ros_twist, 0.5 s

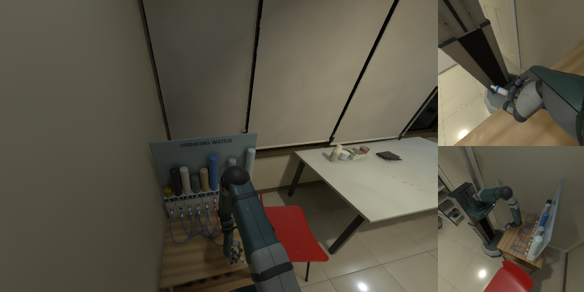R 326 -11 885, -39 -63 -67, -56 74 -37, 0, tips 19 39 105, 19 56 106, 7 44 65. Camera 28 156 1775, 83 -16 -54, -19 -98 0

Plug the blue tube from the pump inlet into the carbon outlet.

twist: {linear: {x: -0.013, y: 0.192, z: 0.072}, angular: {x: -0.87, y: -0.71, z: -1.13}}
gripper: {position: 0.000}
thumb: {thumb_x: 0.003, thumb_y: 0.007, thumb_z: -0.003}
index: {index_x: 0.002, index_y: -0.007, index_z: -0.002}
middle: {middle_x: 0.000, middle_y: -0.002, middle_z: 0.007}
